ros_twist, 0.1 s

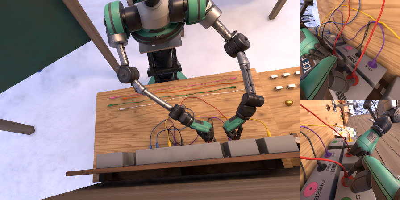R 668 177 166, 74 19 -64, -1 96 27, 0, tips 20 37 123, 16 57 124, 7 45 63, -10 43 56, -22 41 51. L 671 307 166, 74 22 -64, 5 92 38, 0, tips 16 -37 124, 16 -58 125, 7 -45 63, -10 -43 56, -22 -42 51. Base. Camera 751 26 1021, -37 -14 -92, 8 98 -18

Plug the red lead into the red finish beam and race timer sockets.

right_twist: {linear: {x: 0.000, y: 0.000, z: 0.000}, angular: {x: 0.00, y: 0.00, z: 0.00}}
right_gripper: {position: 0.000}
right_thumb: {thumb_x: 0.000, thumb_y: 0.000, thumb_z: 0.000}
right_index: {index_x: 0.000, index_y: 0.000, index_z: 0.000}
right_middle: {middle_x: 0.000, middle_y: 0.000, middle_z: 0.000}
right_ring: {ring_x: 0.000, ring_y: 0.000, ring_z: 0.000}
right_little: {little_x: 0.000, little_y: 0.000, little_z: 0.000}
left_twist: {linear: {x: 0.000, y: 0.000, z: 0.000}, angular: {x: 0.00, y: 0.00, z: 0.00}}
left_gripper: {position: 0.000}
left_thumb: {thumb_x: 0.000, thumb_y: 0.000, thumb_z: 0.000}
left_index: {index_x: 0.000, index_y: 0.000, index_z: 0.000}
left_middle: {middle_x: 0.000, middle_y: 0.000, middle_z: 0.000}
left_ring: {ring_x: 0.000, ring_y: 0.000, ring_z: 0.000}
left_little: {little_x: 0.000, little_y: 0.000, little_z: 0.000}
cmd_vel: {linear: {x: 0.000, y: 0.000}, angular: {z: 0.00}}
